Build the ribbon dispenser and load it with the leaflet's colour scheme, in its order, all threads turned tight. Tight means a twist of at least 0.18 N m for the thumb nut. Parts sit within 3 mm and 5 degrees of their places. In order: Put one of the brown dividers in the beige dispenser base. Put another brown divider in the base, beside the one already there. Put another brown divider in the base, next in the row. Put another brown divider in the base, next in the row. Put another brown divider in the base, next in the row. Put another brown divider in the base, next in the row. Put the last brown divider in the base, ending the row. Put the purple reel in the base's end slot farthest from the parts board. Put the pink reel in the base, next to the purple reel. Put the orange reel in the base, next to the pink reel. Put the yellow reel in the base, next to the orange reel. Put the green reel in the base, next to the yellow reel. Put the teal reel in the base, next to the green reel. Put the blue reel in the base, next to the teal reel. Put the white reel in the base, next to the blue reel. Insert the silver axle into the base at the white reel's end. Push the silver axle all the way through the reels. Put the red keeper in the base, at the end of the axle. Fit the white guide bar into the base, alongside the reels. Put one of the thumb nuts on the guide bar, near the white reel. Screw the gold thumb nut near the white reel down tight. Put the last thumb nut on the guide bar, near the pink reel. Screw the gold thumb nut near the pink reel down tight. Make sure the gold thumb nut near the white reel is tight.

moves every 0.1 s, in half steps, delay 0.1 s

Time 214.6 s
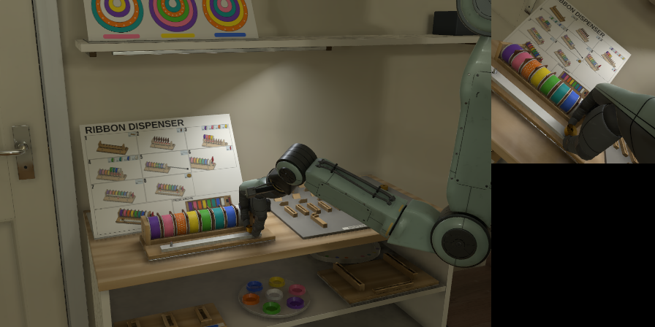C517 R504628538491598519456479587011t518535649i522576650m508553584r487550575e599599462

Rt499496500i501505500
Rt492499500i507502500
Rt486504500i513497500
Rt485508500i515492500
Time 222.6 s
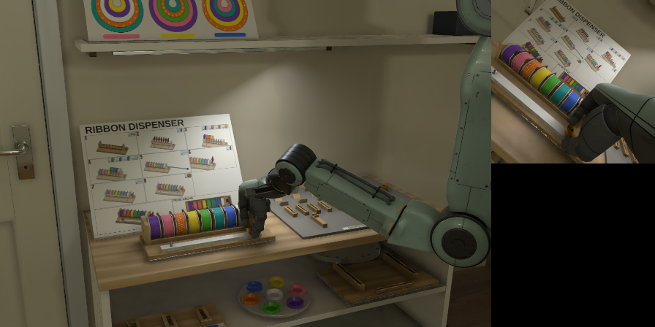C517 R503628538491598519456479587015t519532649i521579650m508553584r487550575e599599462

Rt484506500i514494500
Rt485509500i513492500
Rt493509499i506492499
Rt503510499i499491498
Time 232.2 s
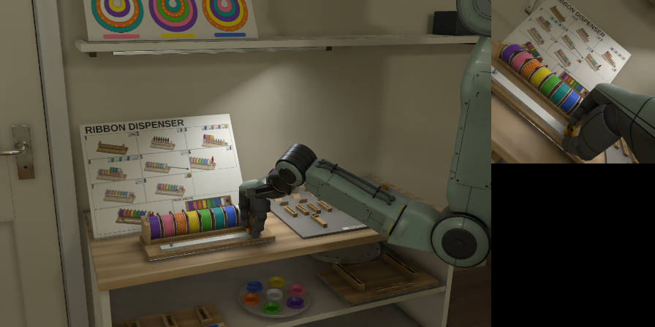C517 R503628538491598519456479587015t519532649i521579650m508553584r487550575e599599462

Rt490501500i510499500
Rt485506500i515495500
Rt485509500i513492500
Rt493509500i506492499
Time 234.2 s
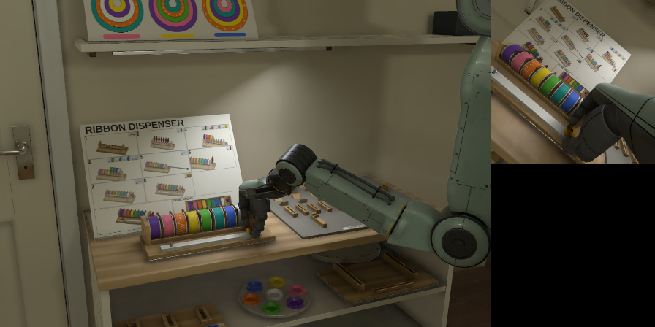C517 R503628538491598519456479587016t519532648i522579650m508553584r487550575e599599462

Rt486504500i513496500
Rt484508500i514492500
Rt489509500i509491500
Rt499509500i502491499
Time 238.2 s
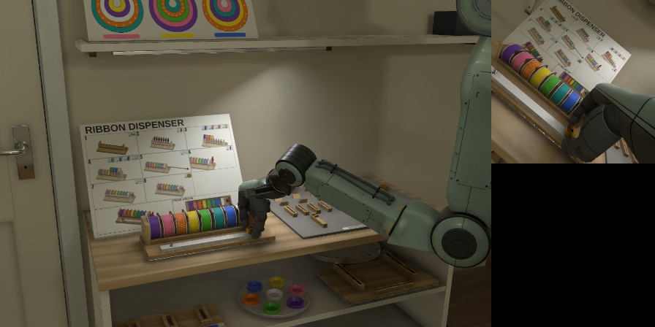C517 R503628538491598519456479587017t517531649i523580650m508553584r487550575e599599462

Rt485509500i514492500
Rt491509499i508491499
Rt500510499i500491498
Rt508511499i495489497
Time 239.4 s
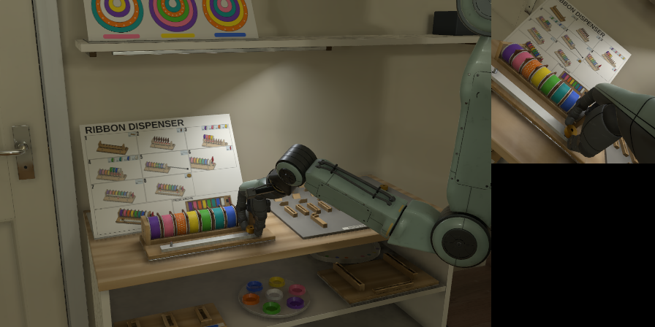C517 R503628538491598519456479587007t511537649i528573650m508553584r487550575e599599462

Rt512510497i495491497
hold
Rt504498500i498502500
Rt501496500i499505500
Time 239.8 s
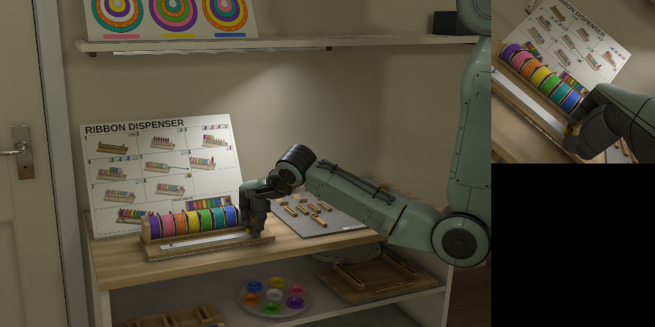C517 R504628538491598519456479587010t518535649i521575650m508553584r487550575e599599462

Rt500496500i501505500
Rt494498500i506502500
Rt488503500i512498500
Rt484507500i514493500
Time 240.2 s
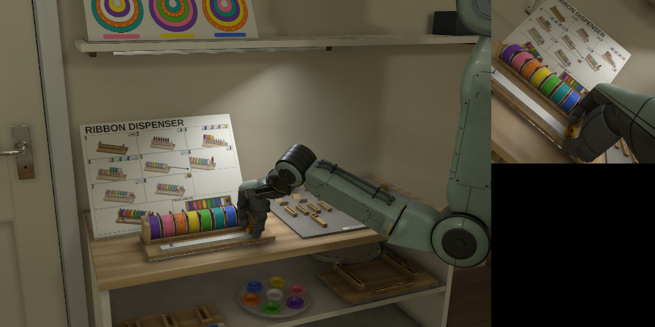C517 R503628538491598519456479587016t515531649i525579650m508553584r487550575e599599462

Rt489509500i511491500
Rt497509500i504491499
Rt505511499i497490498
Rt509512499i493489497
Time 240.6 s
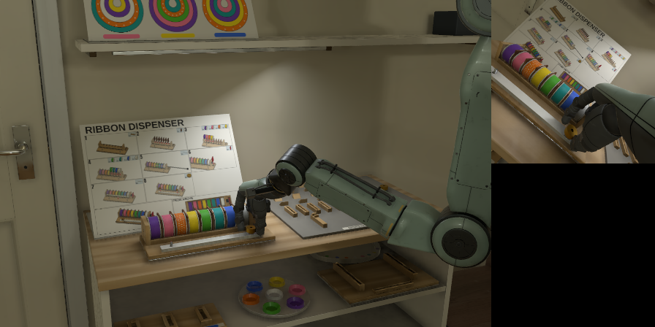C517 R503628538491598519456479587000t503541649i537567649m508553584r487550575e599599462

Rt510508500i494493498
Rt510506500i496494498
Rt511506499i496495497
Rt512507498i495495497
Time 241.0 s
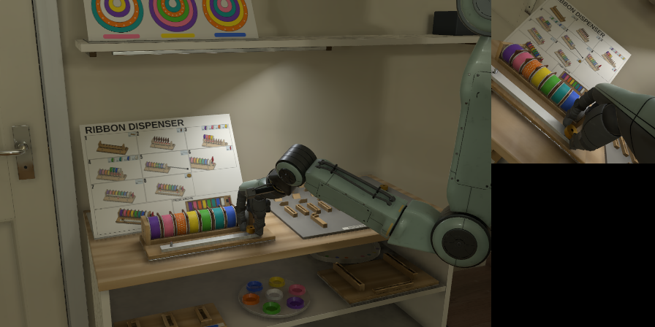C517 R503628538491598519456479587001t505541649i534568650m508553584r487550575e599599462

Rt512507498i493495497
Rt512508497i493494497
Rt512509497i494493497
Rt512510497i495491497
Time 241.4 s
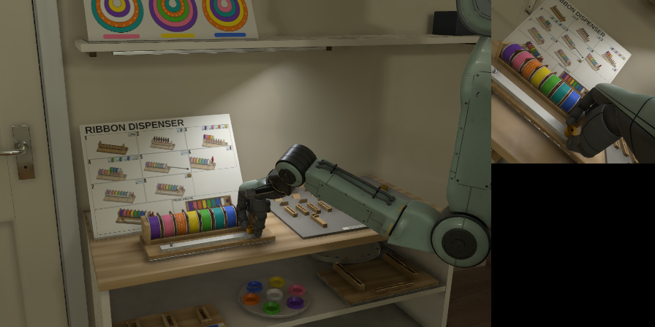C517 R503628538491598519456479587008t513537649i526574650m508553584r487550575e599599462

hold
Rt504499500i497501500
Rt502497500i499504500
Rt502496500i500505500
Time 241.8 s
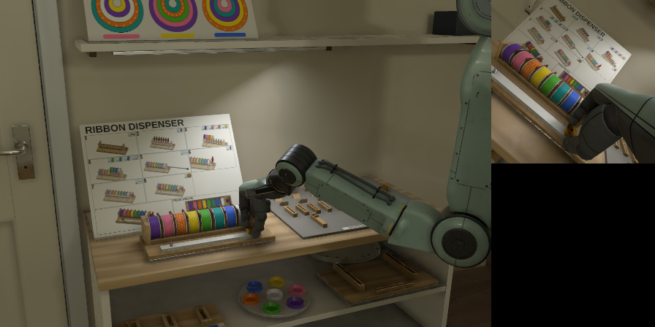C517 R503628538491598519456479587012t518534649i521577650m508553584r487550575e599599462

Rt497497500i504503500
Rt490501500i510500500
Rt484506500i514495500
Rt485509499i513492499
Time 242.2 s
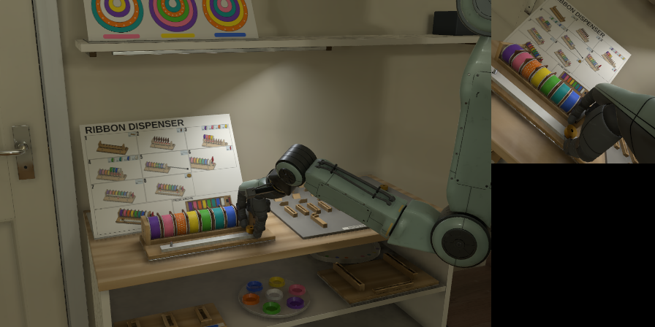C517 R503628538491598519456479587013t508533649i531578650m508553584r487550575e599599462

Rt493509499i506491499
Rt503510499i499491498
Rt509511500i495489498
Rt509511499i494490497
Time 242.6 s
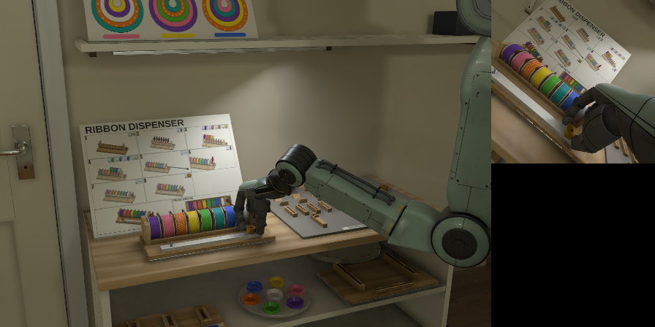C517 R504628538491598519456479587000t503543648i536567649m508553584r487550575e599599462

Rt510506500i495494498
Rt510505500i495495498
Rt512505499i495495497
Rt513506498i495495497
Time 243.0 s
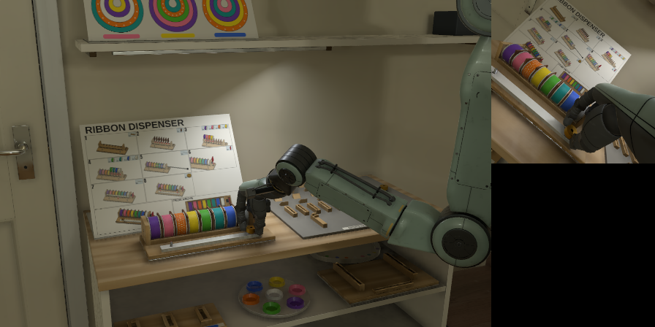C517 R503628538491598519456479587002t506541649i532569650m508553584r487550575e599599462

Rt513507498i494494497
Rt513508498i494493497
Rt512509497i494492497
Rt511510497i495491497
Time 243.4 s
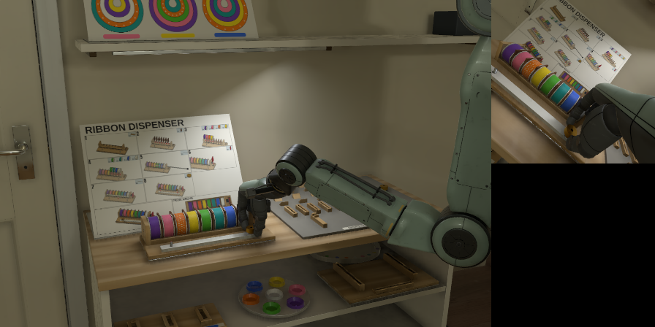C517 R503628538491598519456479587008t513537649i525574650m508553584r487550575e599599462

Rt510511497
Rt504497500i498503500
Rt502495500i500505500
Rt499496500i502505500
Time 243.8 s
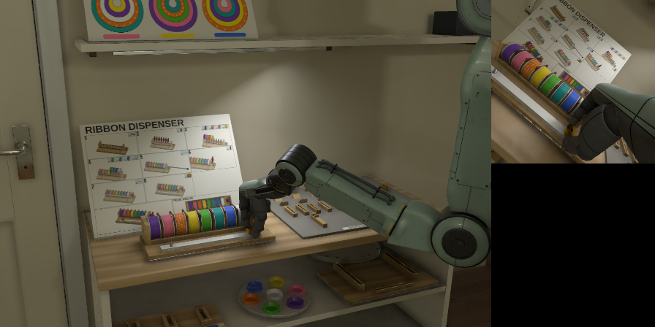C517 R503628538491598519456479587013t519533649i521577650m508553584r487550575e599599462

Rt493499500i508502500
Rt486504500i513497500
Rt484508500i514492500
Rt490509500i509491500
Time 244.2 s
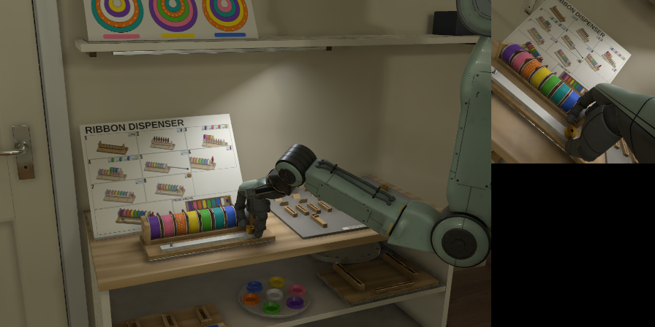C517 R503628538491598519456479587013t508533649i532578650m508553584r487550575e599599462

Rt499510500i502491499
Rt507511499i496490497
Rt510511499i494489497
Rt510507499i495494498
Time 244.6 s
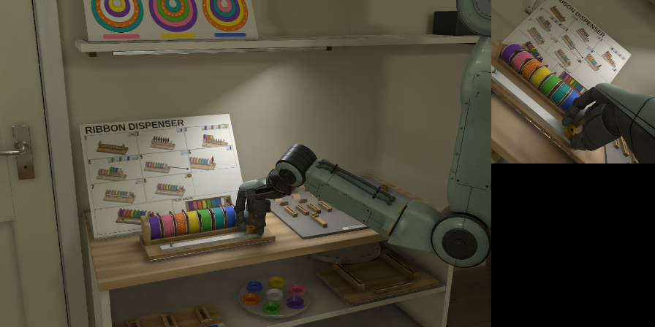C517 R504628538491598519456479587000t503543649i536567649m508553584r487550575e599599462

Rt510506499
Rt511506499i495495497
Rt511506498i494495497
Rt512507498i493495497
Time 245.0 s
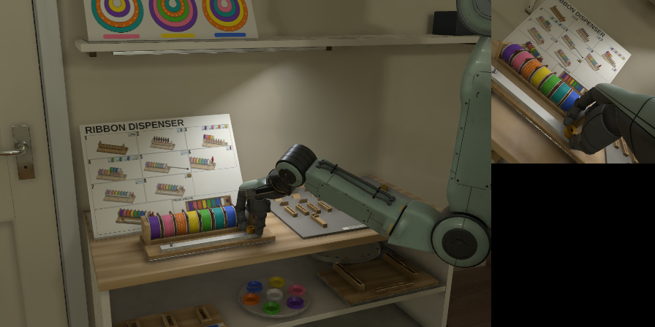C517 R503628538491598519456479587003t507540649i532570650m508553584r487550575e599599462

Rt513508498i494494497
Rt513509498i495492497
Rt512510497i495491497
Rt510511497
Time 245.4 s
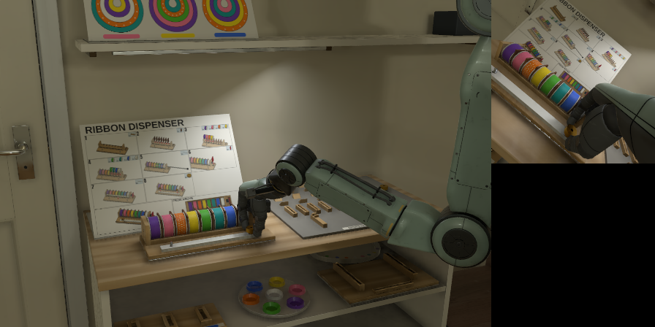C517 R504628538491598519456479587009t515536649i524575650m508553584r487550575e599599462

Rt504499500i497502500
Rt502496500i499505500
Rt501496500i500505500
Rt496498500i505503500
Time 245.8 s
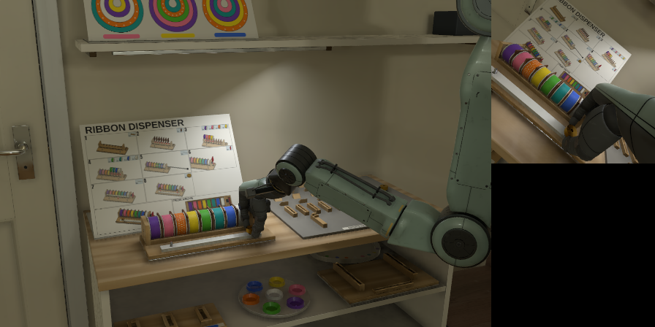C517 R503628538491598519456479587015t519532649i521579650m508553584r487550575e599599462

Rt488502500i511498500
Rt484507500i515493500
Rt487509500i513492500
Rt495509499i505492499
